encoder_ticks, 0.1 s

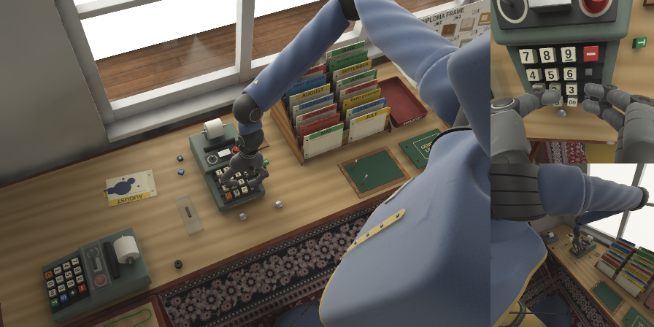R joints 79 39 -117 112 -57 -21 -76, 597 -167 74, 4 6 -100, -57 -82 -7, 35, tips 0 -30 158, 15 28 160, -15 27 160. Torso joints 906. Base. Camera 177 454 1357, 30 -45 -84, -80 -60 3
2949,2487,717,3325,1402,1805,1180,35,0,-30,158,15,28,160,-15,27,160,906,0,0,2048

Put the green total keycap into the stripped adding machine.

2958,2498,723,3343,1388,1807,1212,35,0,-30,158,15,29,160,-15,27,160,906,0,0,2048
